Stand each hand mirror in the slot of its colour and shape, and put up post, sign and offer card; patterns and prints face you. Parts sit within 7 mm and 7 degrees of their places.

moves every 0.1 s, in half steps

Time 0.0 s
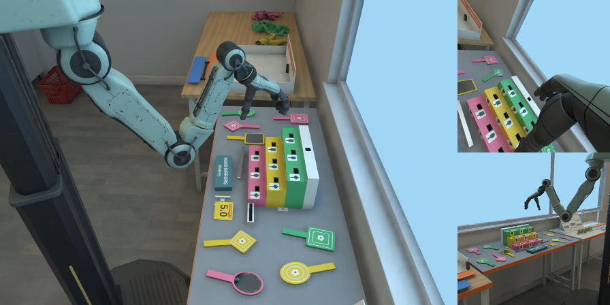C539 R527658503500600500592500538115t519487648i527625649m505626650r484626645e457672467

hold
Rm500498500
Ri497500500m500477498r500488501
Ri495500500m501448482r500451492
Ri493500499m502435455r502430465
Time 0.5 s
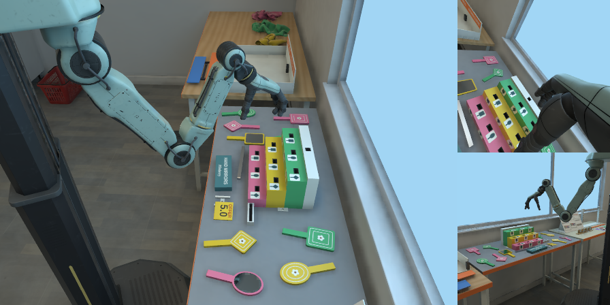C539 R527658503500600500592500538099t519487648i524624649m506587641r483594644e457672467

Rm502452449r503439437
Rm502479463r504471444
Rm501495485
Rm501498492r500500491
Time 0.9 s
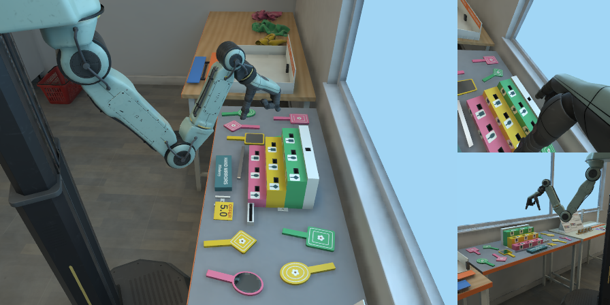C539 R527658503500600500592500538081t520487647i520621650m508553595r487549581e457672467

Ri499500500m500499494
R505506496501498497500t500503501i500497500
R513514490500494496500t500507501i500494500
R526530475502488495500t500510501i500491500
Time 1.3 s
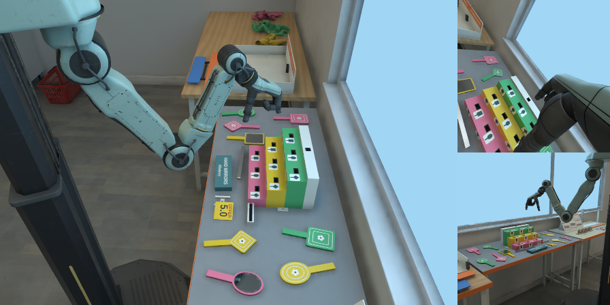C539 R529661502503600500591498541073t520492649i520615650m508552589r487549580e456673466

R541548459503482492500t500511501i500491500
R547558445503478492500t500510500i500490500
R548560436500474496500t500511500i500489498
R545556431498474501500t500510500i500489492
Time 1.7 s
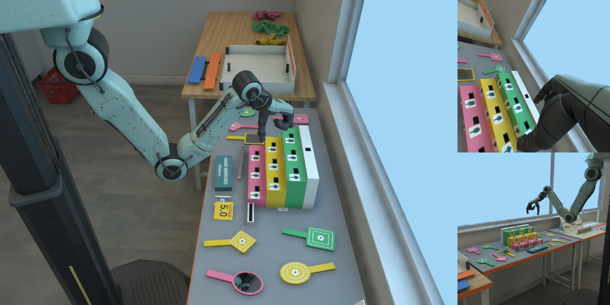C539 R539673489505600502582495557052t520505649i520602649m508552589r487549580e452676456

R543552425497472503500t500508497i501490486
R539550422496470506500t500509491i502491483
R537548419496470506500t501510485i502491488
R537546419498470505500t501510483i501495494
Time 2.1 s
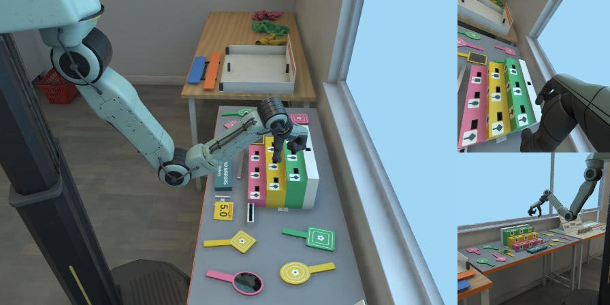C539 R548684472501600500567499575033t521518638i522588631m508552589r487549580e458674447

R536548420497470503500t502509488i501496499
R535552422498470501500t501505494i501496500
R536554426500470500500t501503498
R537558428502472499500i500498500
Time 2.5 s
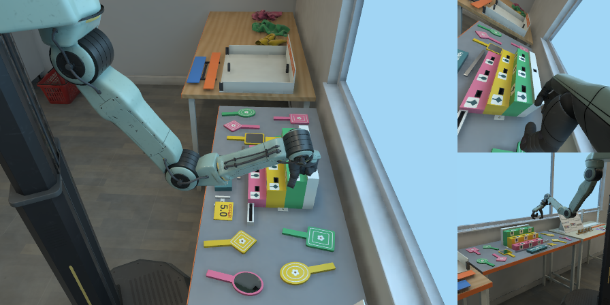C539 R556696455499600500547500588024t522525629i523584631m508552589r487549580e466669439

R535560433503474497500t500502500
R531558439503476497500t500503500
R528552447503476497500t500502499i500498499r500500499
R521540459503480497500t500502500i500500499
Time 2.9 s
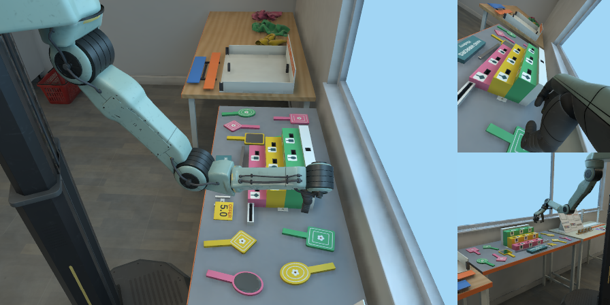C539 R563709442500600504530496595021t522528628i523583630m508552589r487549580e475661431

R511526475501488497500i500501500
R505514487499494498500
Ri500500501
hold
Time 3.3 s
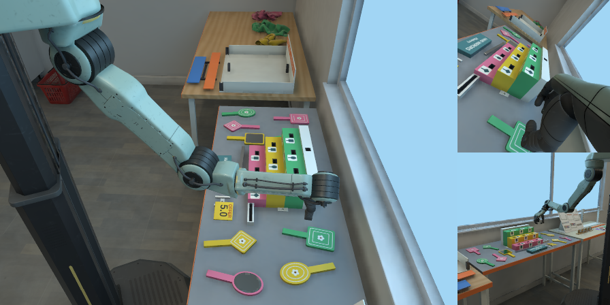C539 R564711439501600504525496597020t522528629i523584631m508552589r487549579e478658429

hold
hold
R500502500
R500512500e500514500
R498528501e500530500
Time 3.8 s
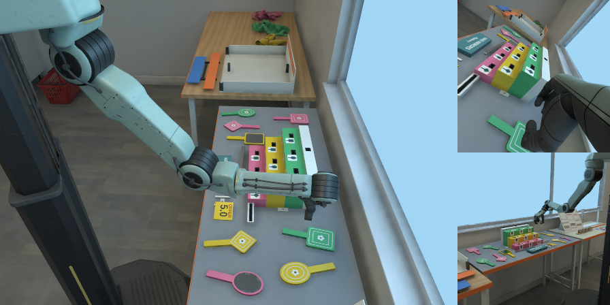C539 R564713439501600504526496597020t522529629i523584631m508552589r487549579e478659429

R499542503e500540500
R501550502e500540500
R500546500e500540500
R500542500e500540500
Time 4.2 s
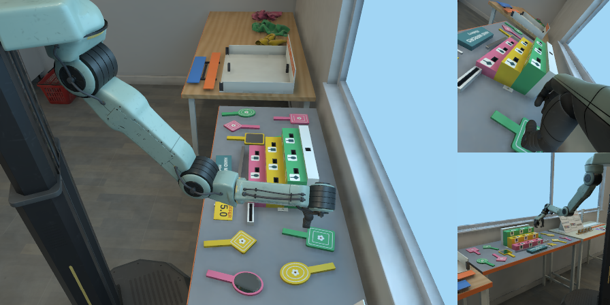C539 R564723440501600504526496597020t522529629i523584631m508552589r487549579e477668429

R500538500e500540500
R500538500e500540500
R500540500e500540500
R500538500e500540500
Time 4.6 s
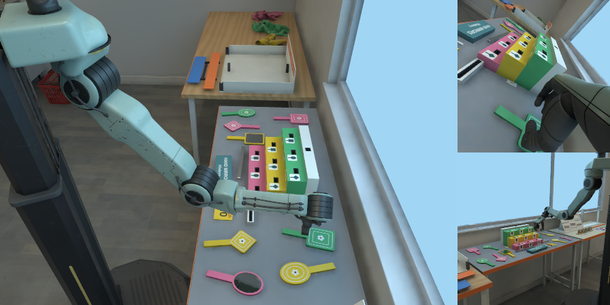C539 R564732440501600504526496597020t522529629i523584631m508552589r487549579e477677429

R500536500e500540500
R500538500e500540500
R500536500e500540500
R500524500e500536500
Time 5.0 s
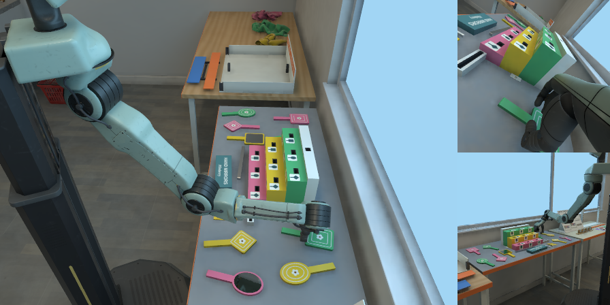C539 R564740440501600504526496597020t522529629i523584631m508552589r487549579e477686429

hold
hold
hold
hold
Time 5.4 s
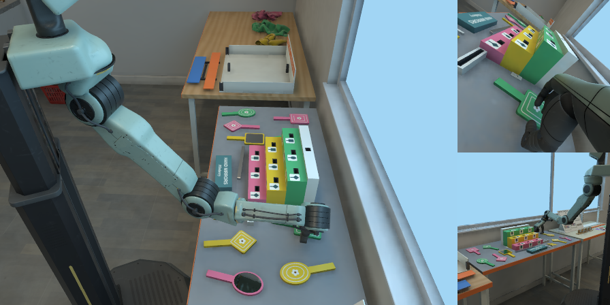C539 R564741440501600504526496597020t522529629i523584631m508552589r487549579e477688429

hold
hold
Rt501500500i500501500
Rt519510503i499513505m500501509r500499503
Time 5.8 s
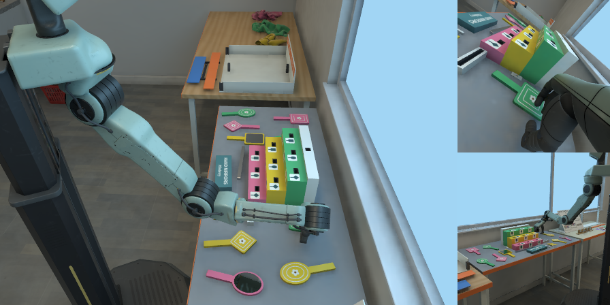C539 R564741440501600504526496597020t523529629i523584631m508552590r487548579e477688429

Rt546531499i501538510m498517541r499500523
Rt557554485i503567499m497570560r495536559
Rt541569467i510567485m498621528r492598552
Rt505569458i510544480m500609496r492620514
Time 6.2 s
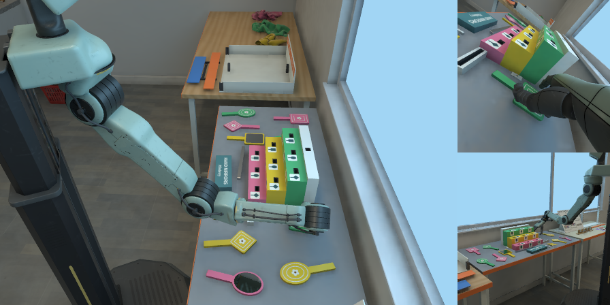C539 R564741440501600504526496597042t587589611i528657629m505644648r480609646e477688429

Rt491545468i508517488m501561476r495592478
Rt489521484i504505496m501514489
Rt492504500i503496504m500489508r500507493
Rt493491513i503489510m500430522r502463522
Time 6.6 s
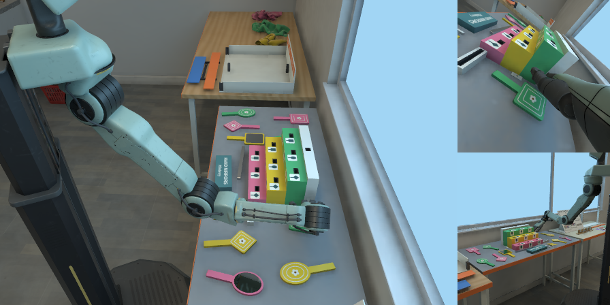C539 R564741440501600504526496597026t573621589i534664624m506669635r478670620e477688429

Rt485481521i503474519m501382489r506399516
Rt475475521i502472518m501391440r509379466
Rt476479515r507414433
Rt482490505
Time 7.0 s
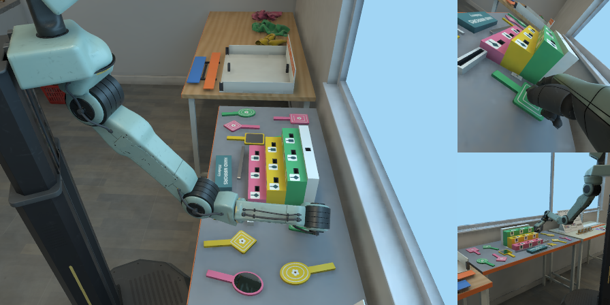C539 R564741440501600504526496597000t546596614i537635644m507547587r487544587e477688429

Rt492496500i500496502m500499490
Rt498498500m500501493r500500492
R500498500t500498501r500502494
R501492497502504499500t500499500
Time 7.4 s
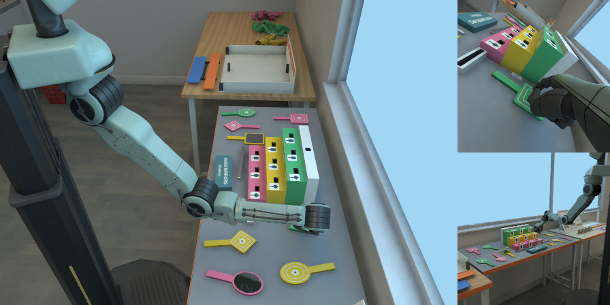C539 R564741440501600504526496596000t542593614i537632645m507548578r487545572e477688429

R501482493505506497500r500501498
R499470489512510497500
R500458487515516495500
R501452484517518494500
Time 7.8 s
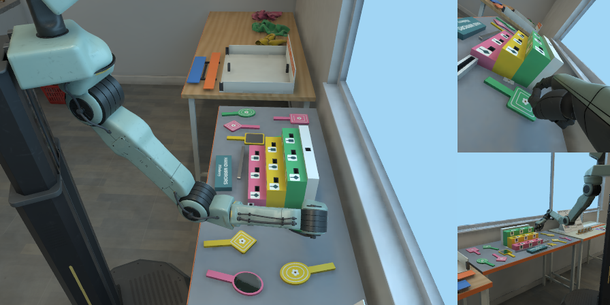C539 R564733437505599513535486593000t542594613i537632645m507548578r487545571e475690427

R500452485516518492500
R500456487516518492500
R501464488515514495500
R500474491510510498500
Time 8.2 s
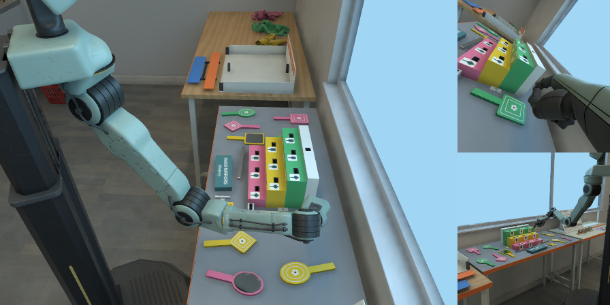C539 R565724435512597523545474586000t542594613i537632645m507548578r487545571e470693424

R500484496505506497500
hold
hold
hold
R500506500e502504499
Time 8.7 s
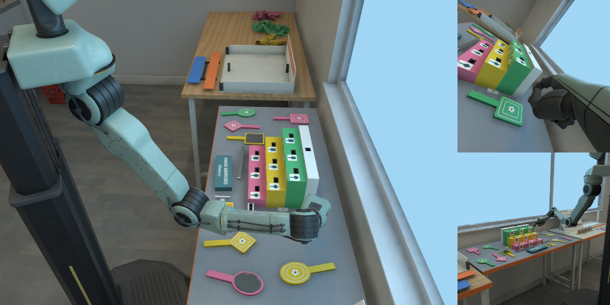C539 R565723435513596524546472584000t542594613i537632645m507548578r487545571e469693423

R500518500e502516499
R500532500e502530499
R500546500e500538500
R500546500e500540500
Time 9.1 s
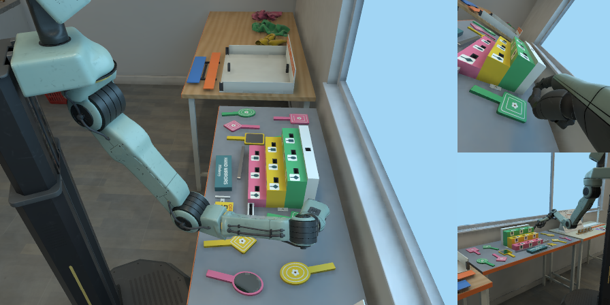C539 R565730435513596524546472584000t542594613i537632645m507548578r487545571e469699424

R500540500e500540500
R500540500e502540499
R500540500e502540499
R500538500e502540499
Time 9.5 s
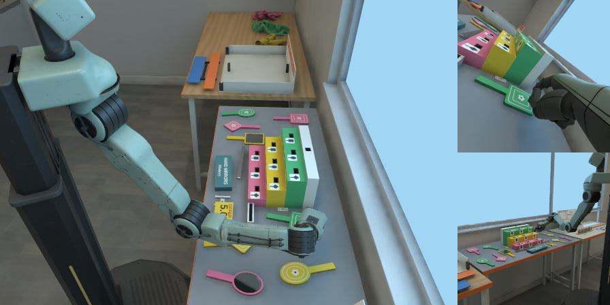C539 R565739435513596524546472584000t542594613i537632645m507548578r487545571e469708424

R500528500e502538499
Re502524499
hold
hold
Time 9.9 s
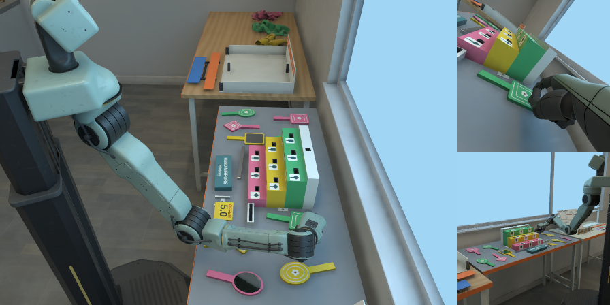C539 R565742435513596524546472584000t542594613i537632645m507548578r487545571e470713423

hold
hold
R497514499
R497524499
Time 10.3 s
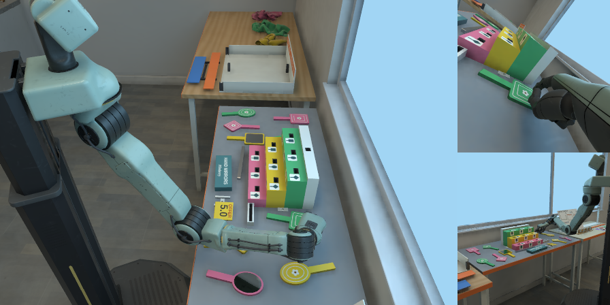C539 R565744435513596524546472584000t542594613i537632645m507548578r487545571e469713423

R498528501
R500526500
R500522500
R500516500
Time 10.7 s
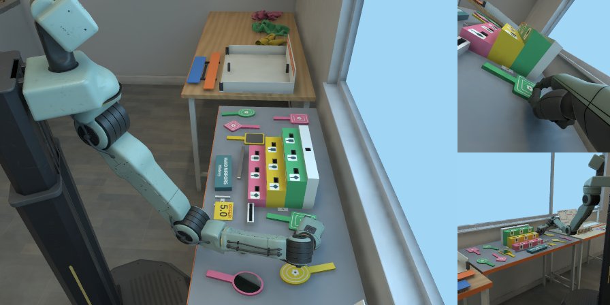C539 R565749435513596525546472584000t542594613i537633644m507548578r487545571e469714424

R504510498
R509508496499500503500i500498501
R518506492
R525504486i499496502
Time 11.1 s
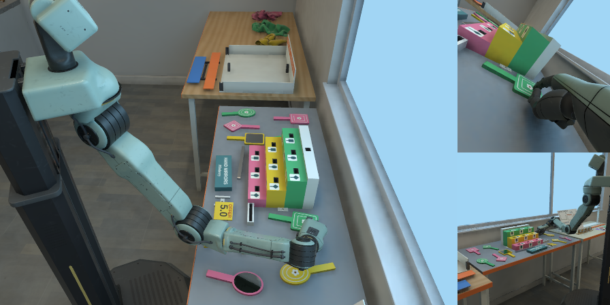C539 R567750433513596526546471584000t542594613i539635644m507548578r487545571e471712423

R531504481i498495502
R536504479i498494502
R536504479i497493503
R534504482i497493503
